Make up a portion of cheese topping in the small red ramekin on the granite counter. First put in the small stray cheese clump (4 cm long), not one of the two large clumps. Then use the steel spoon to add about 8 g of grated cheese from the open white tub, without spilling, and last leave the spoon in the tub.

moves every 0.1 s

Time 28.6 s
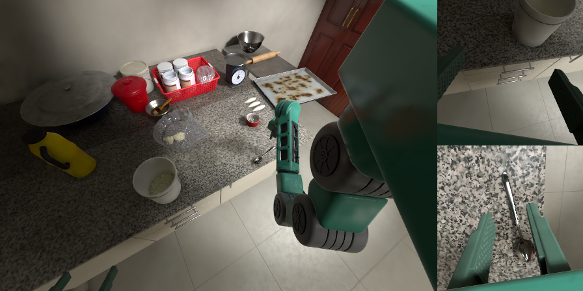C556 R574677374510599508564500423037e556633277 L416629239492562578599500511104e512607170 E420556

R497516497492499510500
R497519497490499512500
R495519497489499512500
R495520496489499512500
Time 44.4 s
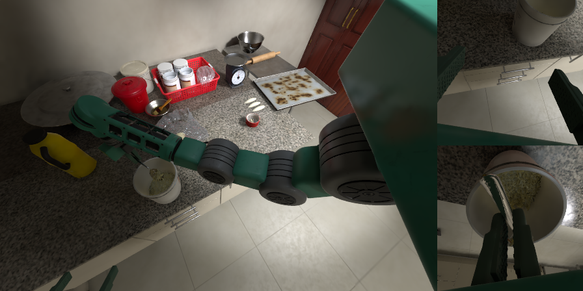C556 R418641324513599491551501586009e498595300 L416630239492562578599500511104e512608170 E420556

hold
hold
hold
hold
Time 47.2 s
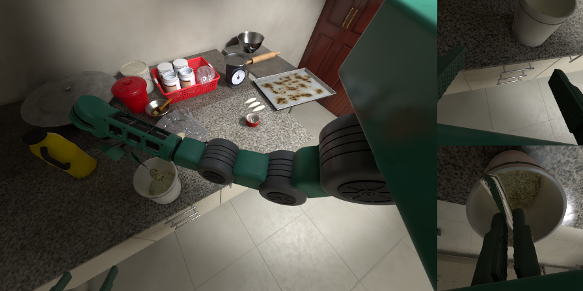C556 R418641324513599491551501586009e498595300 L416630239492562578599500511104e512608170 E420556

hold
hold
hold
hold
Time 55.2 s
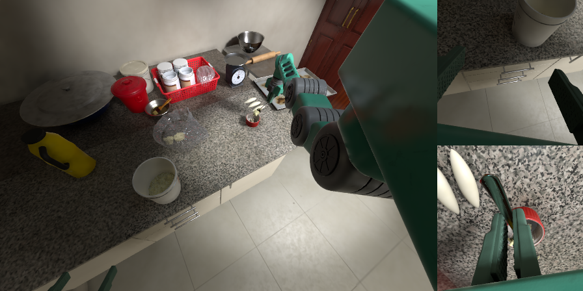C556 R576670444492600495551500414009e567587354 L416628239492562578599500511104e512607170 E420556

R496494497506500490500
R496491499508500487500
R494492496509499485500
R493493494509500484500
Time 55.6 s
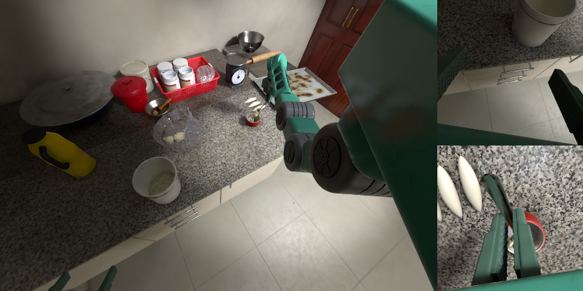C556 R574667442511599507552500415009e561599343 L416628239492562578599500511104e512607170 E420556

R492492496509500484500
R492492496509500485500
R491493495509500485500
R490494494509500485500
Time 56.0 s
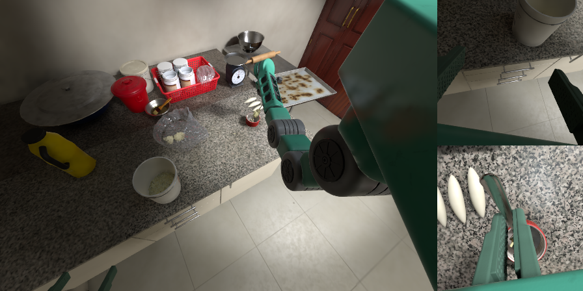C556 R571664440530593519552500415009e554608333 L416628239492562578599500511104e512607170 E420556

R489493494509500484500
R489494493509500484500
R488495493509500485500
R488496492509500485500
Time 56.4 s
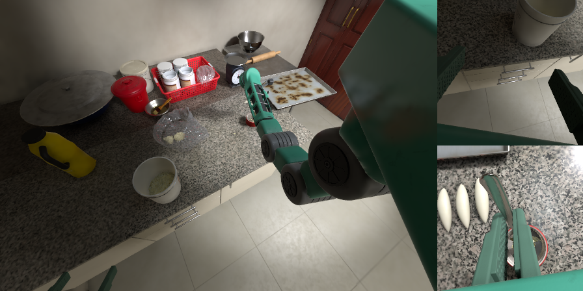C556 R566661437552579532552500415008e549615324 L416628239492562578599500511104e512607170 E420556

R487496492509500484500
R487497492509500484500
R486498492509500484500
R486498491509500485500
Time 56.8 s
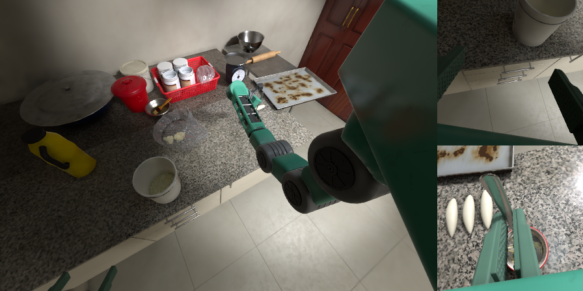C556 R560659434569560541552499415008e545619317 L416628239492562578599500511104e512607170 E420556

R485499491509500485500
R486500492510500485500
R487501493508500487500
R490501494506500490500
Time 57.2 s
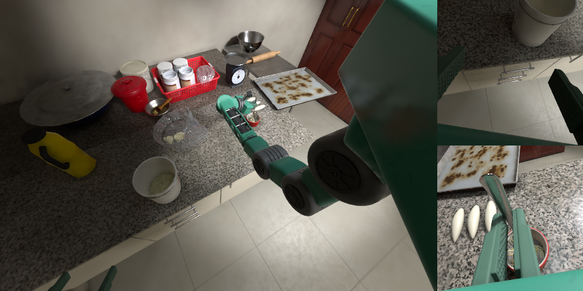C556 R554659430579538548552500415008e542622314 L416628239492562578599500511104e512607170 E420556

R494499497504500494500
hold
R501498500
R502496501498500502500
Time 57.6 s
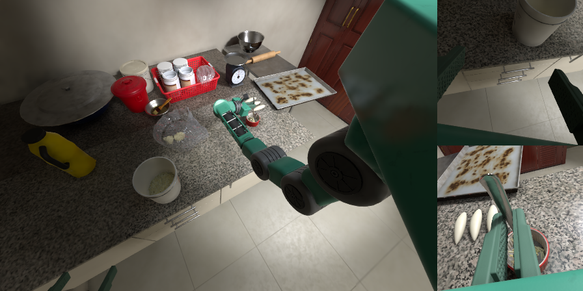C556 R552659429581532549552500415008e541622314 L416628239492562578599500511104e512607170 E420556

R506486503496500507500
R510476506493500511500
R514475504491500514500
R516481500490501515500
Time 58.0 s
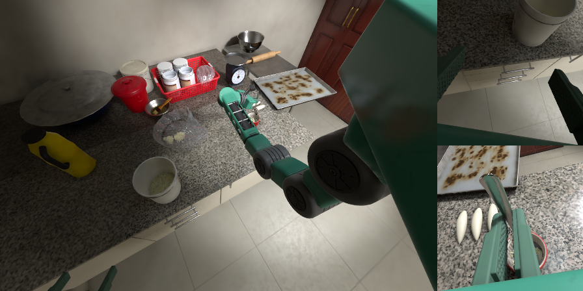C556 R555652431576545546552499415008e544620314 L416628239492562578599500511104e512607170 E420556

R519489496491501515500
R521493493491500516500
R522497491490500516500
R521499490490500515500
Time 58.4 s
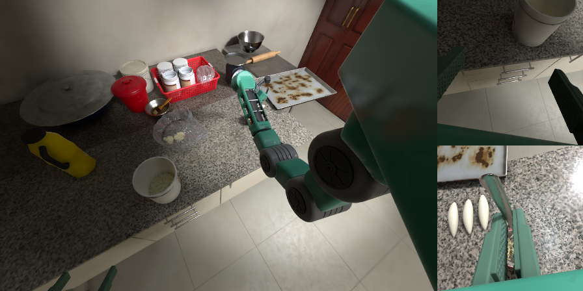C556 R565647428561570537552500415008e548618314 L416628239492562578599500511104e512607170 E420556

R520500490491500515500
R520501490491500515500
R518502491492500514500
R515502492493500512500
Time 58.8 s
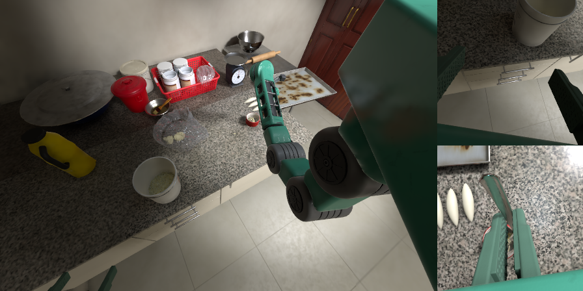C556 R572648424546584528552500415008e553616315 L416628239492562578599500511104e512607170 E420556

R509501495495500507500
hold
hold
hold
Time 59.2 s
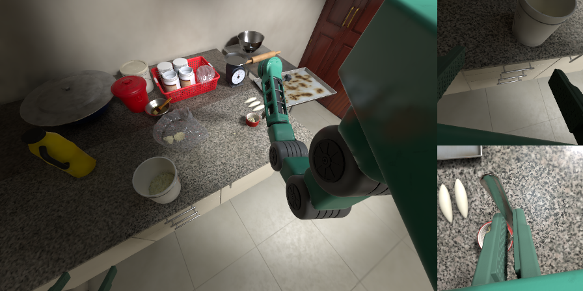C556 R575648422539589523552500415008e555614316 L416628239492562578599500511104e512607170 E420556

hold
hold
hold
hold
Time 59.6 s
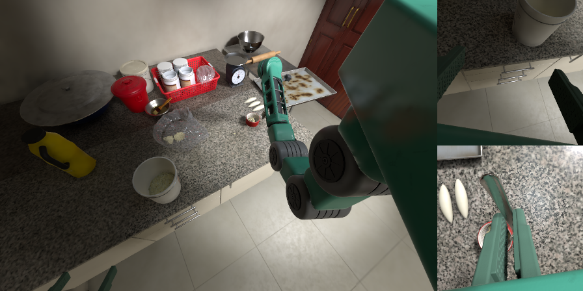C556 R575648422539589523552500415008e555614316 L416628239492562578599500511104e512607170 E420556

hold
hold
hold
hold
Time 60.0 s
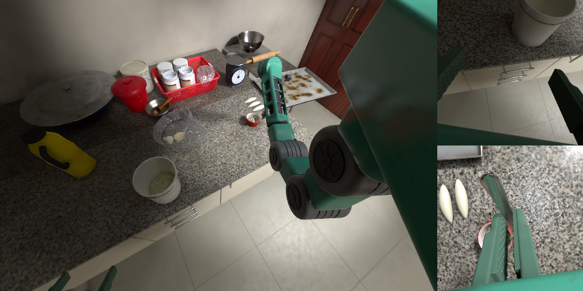C556 R575648422539589523552500415008e555614316 L416628239492562578599500511104e512607170 E420556

hold
hold
hold
hold
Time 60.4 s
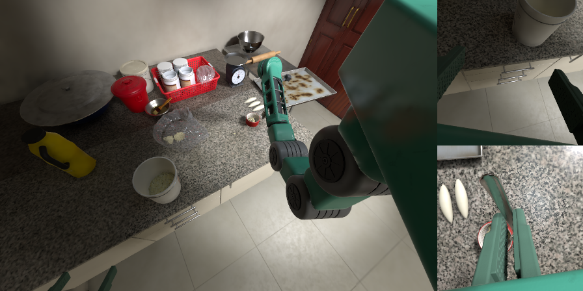C556 R575648422539589523552500415008e555614316 L416628239492562578599500511104e512607170 E420556

hold
hold
hold
hold
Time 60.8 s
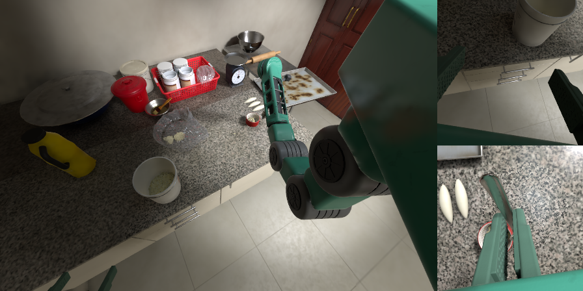C556 R575648422539589523552500415008e555614316 L416628239492562578599500511104e512607170 E420556

hold
hold
hold
hold
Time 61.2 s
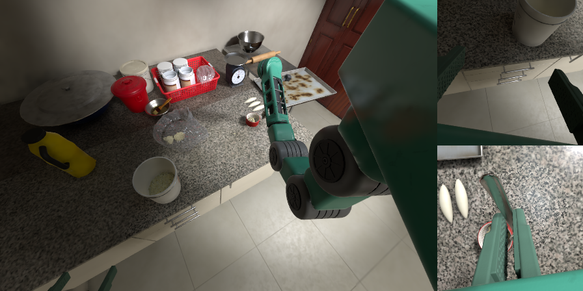C556 R575648422539589523552500415008e555614316 L416628239492562578599500511104e512607170 E420556

hold
hold
hold
hold
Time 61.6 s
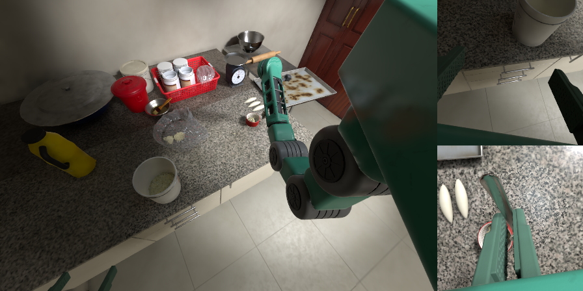C556 R575648422539589523552500415008e555614316 L416628239492562578599500511104e512607170 E420556

hold
hold
hold
hold
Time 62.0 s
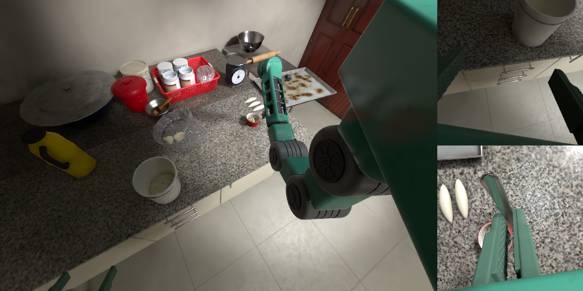C556 R575648422539589523552500415008e555614316 L416628239492562578599500511104e512607170 E420556

hold
R491501502500494500500e499497497 Le501495500
R482501504499488501500
R477502505499485501500
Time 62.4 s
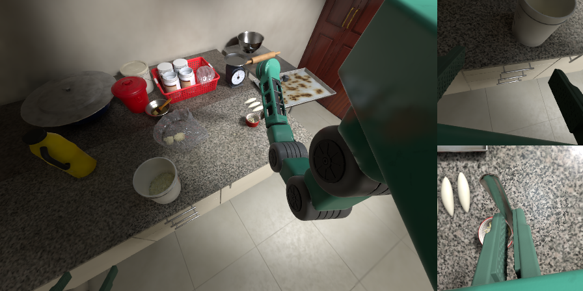C556 R572649423536589526559499419008e554615315 L416629239491562578599500511104e512606170 E420556

R477503505499483501500
R476502505499483501500
R475501504498483502500
R475501504498484502500
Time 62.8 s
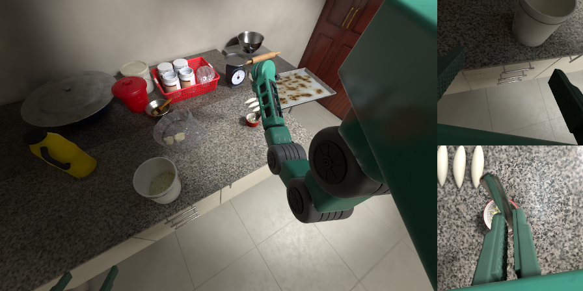C556 R562651425528591532577499436008e553616314 L416630239492562578599500511104e512607170 E420556

R474501504499484502500
R474502503499484501500
R474502502499483501500
R476502502499485501500
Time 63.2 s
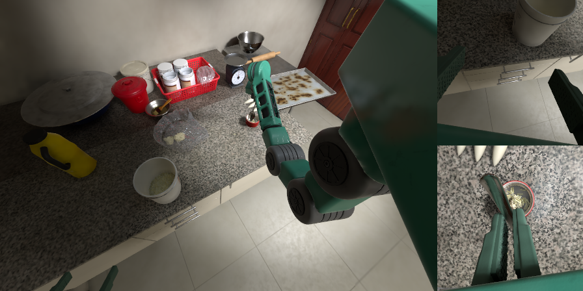C556 R551651427518592536590499457008e552616313 L416630239492562578599500511104e512607170 E420556

R481501501499488501500
R489500501499493501500
hold
R500500500
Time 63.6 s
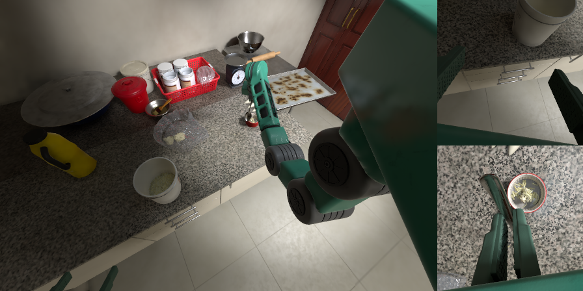C556 R545652427513592537595500467008e551616313 L416630239492562578599500511104e512607170 E420556

hold
R500500500
hold
hold
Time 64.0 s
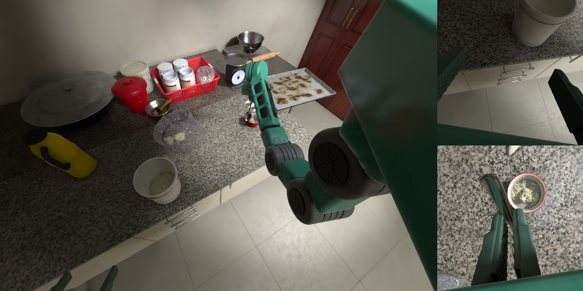C556 R545652427513592537594500467008e551616313 L416630239492562578599500511104e512607170 E420556

hold
hold
hold
hold
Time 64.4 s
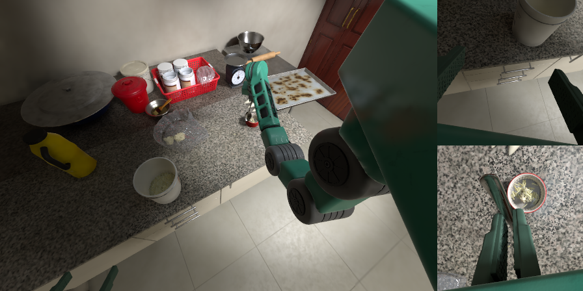C556 R545652427513592537594500467008e551616313 L416630239492562578599500511104e512607170 E420556

hold
hold
hold
hold
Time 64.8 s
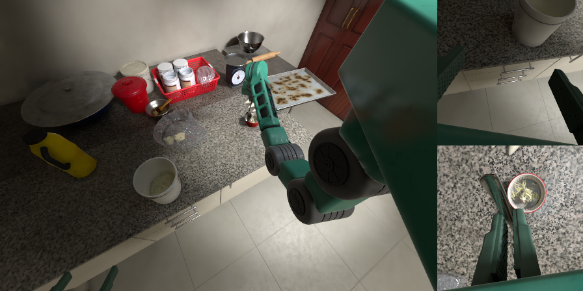C556 R545652427513592537594500467008e551616313 L416630239492562578599500511104e512607170 E420556

hold
hold
hold
hold
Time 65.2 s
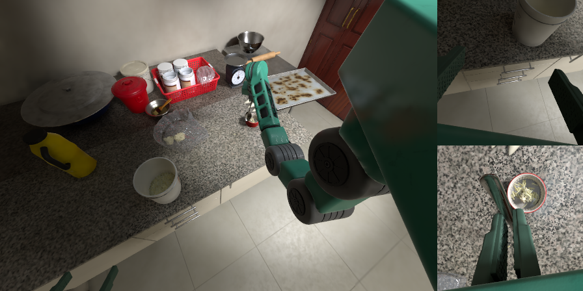C556 R545652427513592537594500467008e551616313 L416630239492562578599500511104e512607170 E420556

hold
hold
hold
hold
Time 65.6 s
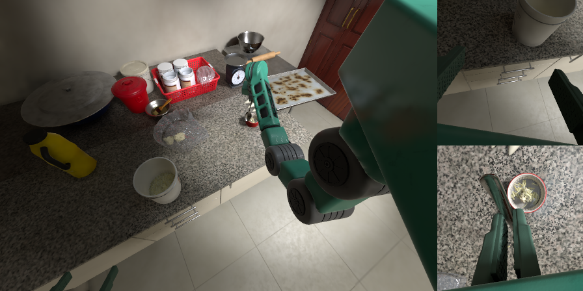C556 R545652427513592537594500467008e551616313 L416630239492562578599500511104e512607170 E420556

hold
hold
hold
hold
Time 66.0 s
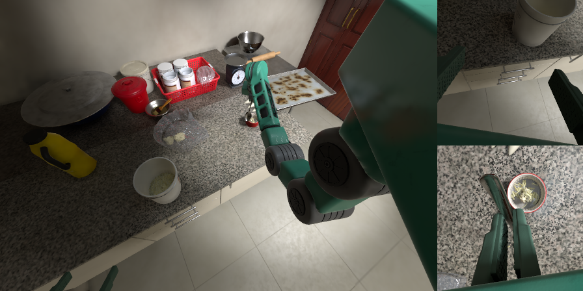C556 R545652427513592537594500467008e551616313 L416630239492562578599500511104e512607170 E420556

hold
hold
hold
hold
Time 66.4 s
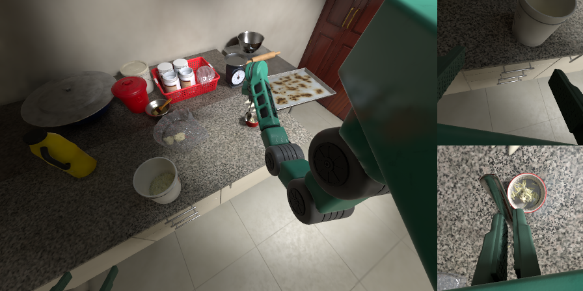C556 R545652427513592537594500467008e551616313 L416630239492562578599500511104e512607170 E420556

hold
hold
hold
hold
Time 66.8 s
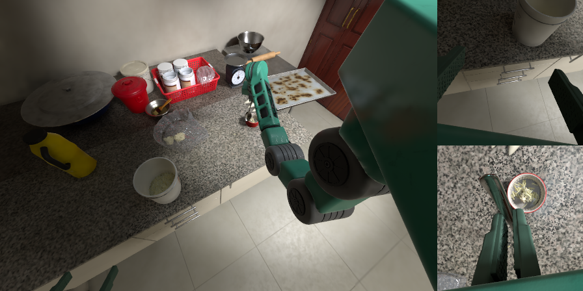C556 R545652427513592537594500467008e551616313 L416630239492562578599500511104e512607170 E420556

hold
hold
hold
R488497492500495500500
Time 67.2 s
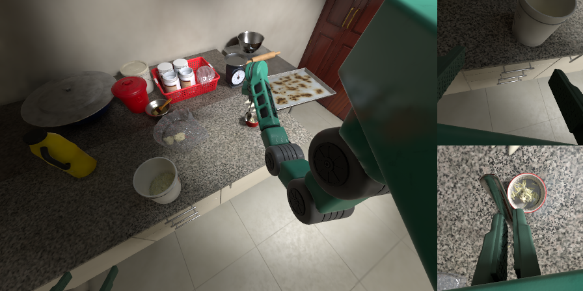C556 R545652427513592537594500467008e551616313 L416630239492562578599500511104e512607170 E420556

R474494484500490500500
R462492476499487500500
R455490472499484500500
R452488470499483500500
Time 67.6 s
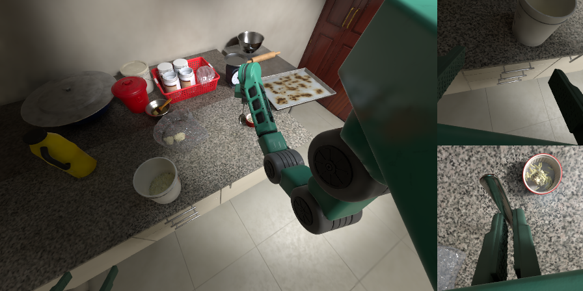C556 R531648418506592538599499485008e550617306 L416630239492562578599500511104e512607170 E420556

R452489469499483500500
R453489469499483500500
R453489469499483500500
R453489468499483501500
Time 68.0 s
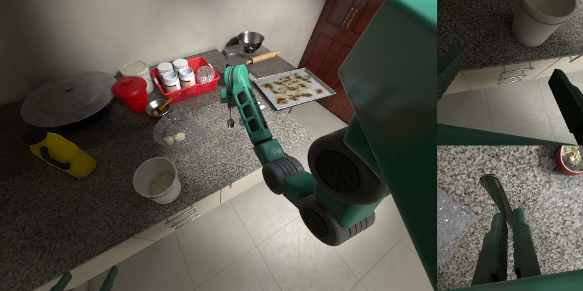C556 R510644405497593538599499510005e548617300 L416630239492562578599500511104e512607170 E420556

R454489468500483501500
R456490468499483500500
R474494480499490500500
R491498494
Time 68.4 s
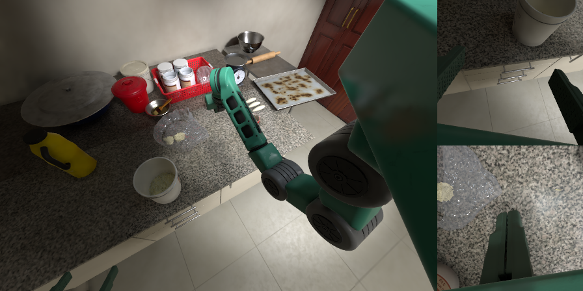C556 R494639393489593536595499531000e547617296 L416630239492562578599500511104e512607170 E420556

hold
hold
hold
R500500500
